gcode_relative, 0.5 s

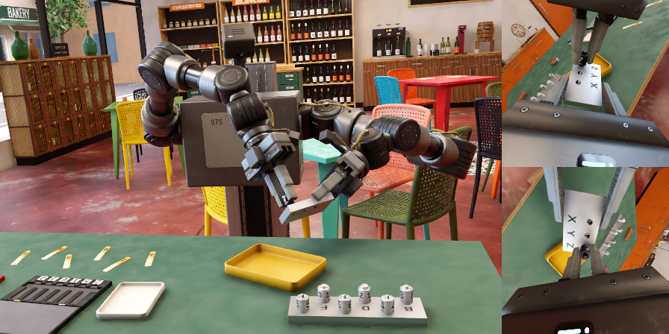R 641 191 117, 52 42 -75, 38 67 64, 18. L 610 240 98, 72 -60 -35, -64 -39 -66, 60. Camera 1573 295 408, -96 -18 -23, -16 98 -7

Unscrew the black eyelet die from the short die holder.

T1 G91 G1 X-0.3 Y0.3 Z-0.4 A2.9 B2.7 C-4.1 S29.9
T2 G91 G1 X0.0 Y0.0 Z0.0 A0.0 B0.0 C0.0 S50.0
